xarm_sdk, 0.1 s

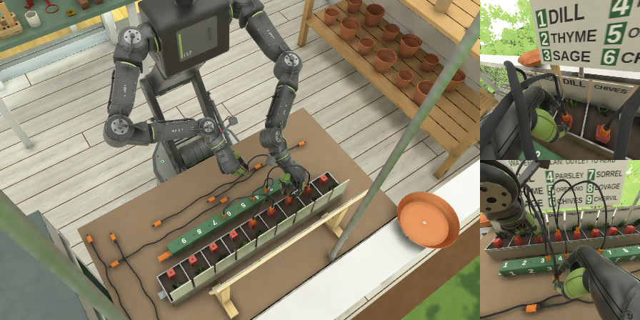R 520 -58 896, 25 56 -79, 92 -40 1, 1, tips 15 35 124, 16 58 126, 7 45 63, -10 44 55, -22 42 50. L 693 13 907, 29 -31 -91, -75 -66 -1, 12, tips 15 -28 124, 15 -66 125, 6 -44 68, -10 -41 60, -22 -41 54. Base. Camera 1141 -536 2206, -43 31 -85, 55 83 3
right.set_servo_cartesian([520.3, -58.5, 896.1, 179.5, -37.9, 66.7])
right.set_gripper_position(10)
right.move_thumb(14.5, 35.5, 124.1)
right.move_index(15.8, 58.4, 125.9)
right.move_middle(6.8, 44.8, 62.7)
right.move_ring(-10.0, 43.5, 55.5)
right.move_little(-21.8, 42.1, 50.4)
left.set_servo_cartesian([693.2, 12.8, 907.1, -179.4, -25.1, -48.6])
left.set_gripper_position(107)
left.move_thumb(15.5, -28.0, 124.1)
left.move_index(15.1, -66.0, 125.4)
left.move_middle(6.5, -44.3, 68.0)
left.move_ring(-10.0, -41.2, 59.8)
left.move_little(-21.8, -40.6, 54.2)
base.move(0.0, 0.0, 0.0)

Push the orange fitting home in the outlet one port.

right.set_servo_cartesian([520.4, -58.3, 895.9, 179.5, -37.9, 66.7])
right.set_gripper_position(0)
right.move_thumb(16.4, 49.2, 119.5)
right.move_index(17.9, 44.9, 121.4)
right.move_middle(6.7, 44.9, 62.7)
right.move_ring(-10.1, 43.7, 55.4)
right.move_little(-22.1, 42.0, 50.1)
left.set_servo_cartesian([667.4, 24.6, 918.8, -179.4, -28.8, -48.6])
left.set_gripper_position(98)
left.move_thumb(15.9, -28.1, 123.7)
left.move_index(15.4, -66.1, 125.4)
left.move_middle(6.5, -42.9, 72.0)
left.move_ring(-10.0, -40.3, 64.6)
left.move_little(-21.3, -39.8, 57.2)
